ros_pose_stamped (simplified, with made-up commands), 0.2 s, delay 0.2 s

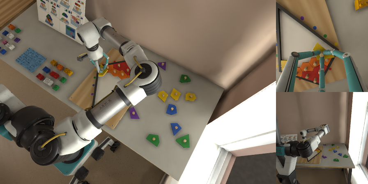R 492 28 70, 0 -1 -100, 74 67 -1, 10, tips 0 -11 199, 9 5 200, -11 6 199. Base. Camera 208 -473 941, 31 25 -92, 61 -80 -1
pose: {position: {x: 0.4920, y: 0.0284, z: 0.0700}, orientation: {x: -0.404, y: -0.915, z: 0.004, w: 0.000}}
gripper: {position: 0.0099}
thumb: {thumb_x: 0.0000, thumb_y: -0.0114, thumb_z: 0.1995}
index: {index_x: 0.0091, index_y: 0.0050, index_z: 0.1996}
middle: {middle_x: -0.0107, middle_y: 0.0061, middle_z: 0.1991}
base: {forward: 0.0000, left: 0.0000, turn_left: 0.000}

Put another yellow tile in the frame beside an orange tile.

pose: {position: {x: 0.4878, y: 0.0390, z: 0.0426}, orientation: {x: -0.372, y: -0.928, z: 0.000, w: 0.000}}
gripper: {position: 0.0000}
thumb: {thumb_x: 0.0000, thumb_y: -0.0072, thumb_z: 0.1983}
index: {index_x: 0.0033, index_y: 0.0014, index_z: 0.1976}
middle: {middle_x: -0.0058, middle_y: 0.0032, middle_z: 0.1974}
base: {forward: 0.0000, left: -0.0001, turn_left: 0.000}
